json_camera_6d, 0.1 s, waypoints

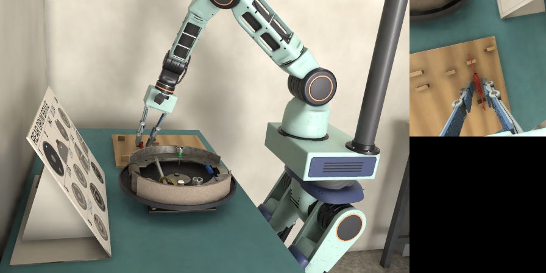R -204 13 1387, -38 90 22, -89 -30 -35, 26. Base. Camera 514, 9 -94 -32
{"arm": {"position": [-0.204, 0.013, 1.387], "rotation": [0.251, 0.327, -0.911, -0.888, -0.296, -0.351], "gripper": 0.026}, "base": [0.000, 0.000, 0.000]}

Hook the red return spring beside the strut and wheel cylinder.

{"arm": {"position": [-0.208, 0.022, 1.389], "rotation": [0.241, 0.335, -0.911, -0.887, -0.305, -0.347], "gripper": 0.026}, "base": [0.000, 0.000, 0.000]}
